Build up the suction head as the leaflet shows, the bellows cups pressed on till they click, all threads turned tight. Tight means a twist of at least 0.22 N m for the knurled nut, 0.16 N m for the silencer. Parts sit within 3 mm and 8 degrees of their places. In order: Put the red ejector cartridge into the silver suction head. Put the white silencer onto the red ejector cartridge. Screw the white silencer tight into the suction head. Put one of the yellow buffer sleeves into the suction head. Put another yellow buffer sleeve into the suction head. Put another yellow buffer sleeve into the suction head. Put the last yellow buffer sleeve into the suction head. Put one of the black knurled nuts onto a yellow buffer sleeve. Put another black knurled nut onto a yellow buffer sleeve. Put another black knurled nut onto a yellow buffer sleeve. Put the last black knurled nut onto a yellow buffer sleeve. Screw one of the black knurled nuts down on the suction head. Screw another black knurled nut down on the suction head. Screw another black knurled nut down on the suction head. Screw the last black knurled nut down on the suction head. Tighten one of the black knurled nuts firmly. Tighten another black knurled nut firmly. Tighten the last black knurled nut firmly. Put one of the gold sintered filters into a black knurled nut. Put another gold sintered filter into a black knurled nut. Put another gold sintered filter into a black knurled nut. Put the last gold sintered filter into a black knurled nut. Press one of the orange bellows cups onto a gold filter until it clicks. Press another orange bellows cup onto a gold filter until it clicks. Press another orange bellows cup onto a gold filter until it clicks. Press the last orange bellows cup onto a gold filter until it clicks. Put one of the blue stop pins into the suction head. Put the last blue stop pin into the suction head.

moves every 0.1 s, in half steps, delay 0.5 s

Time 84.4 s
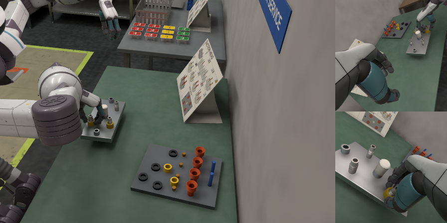C536 R429721529500600500600500496025t521534653i534577655m509580654e432638423 L438669641500600500439500579050t521477653i530407655m506406654e320648680

R542440472500482500500
R570462454500472500500
R588480442500466500500e452520386
R596492436502462500500e444526384
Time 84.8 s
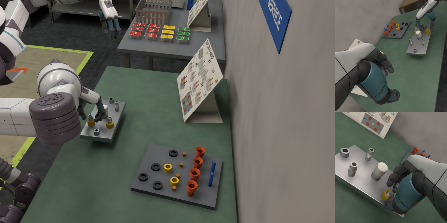C536 R429715529500600500600500496038t521528653i533586655m509587654e431634422 L438669641500600500439500579050t521477653i530407655m506406654e320648680

R598494436502462500500
R596498436502462500500i500499500
R596500438502462500500e454538422
R596508438500462500500e462536438
